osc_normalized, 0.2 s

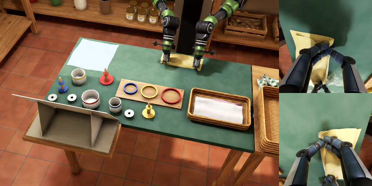R 391 -97 18, 1 0 -100, -100 0 -1, 0, tips 0 -8 146, 12 3 146, -12 5 147. L 391 85 18, 1 0 -100, 100 0 1, 0, tips 0 8 145, 12 0 145, -12 1 145. Base. Camera 1643 17 1187, -63 -14 -76, -23 97 1

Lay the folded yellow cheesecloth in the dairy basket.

[0.005, 0.000, 0.066, 0.000, 0.000, 0.000, 1.00, 0.000, 0.000, 0.000, 0.000, 0.000, 0.000, 0.000, 0.000, 0.000, 0.005, 0.002, 0.068, 0.000, 0.000, 0.000, 1.00, 0.000, 0.000, 0.000, 0.000, 0.000, 0.000, 0.000, 0.000, 0.000, 0.000, 0.000, 0.000]
